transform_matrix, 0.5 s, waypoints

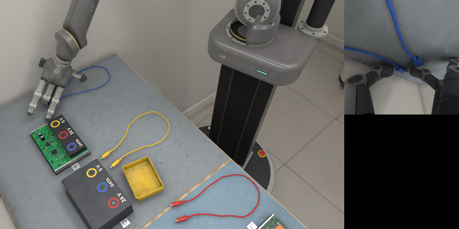R 441 -604 860, 36 -38 -85, 82 56 10, 38, tips 0 -32 158, 30 121 160, 0 29 160, -30 125 156. Camera 848 218 1701, -54 -34 -77, -54 84 1
matrix: -0.436 0.824 0.362 0.441 0.740 0.557 -0.378 -0.604 -0.513 0.103 -0.852 0.860; gripper: 0.038; thumb: 0.000 -0.032 0.158; index: 0.030 0.121 0.160; middle: 0.000 0.029 0.160; ring: -0.030 0.125 0.156

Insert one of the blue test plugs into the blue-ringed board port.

matrix: -0.436 0.824 0.362 0.441 0.739 0.557 -0.379 -0.604 -0.514 0.102 -0.852 0.854; thumb: 0.000 -0.031 0.159; index: 0.030 0.126 0.155
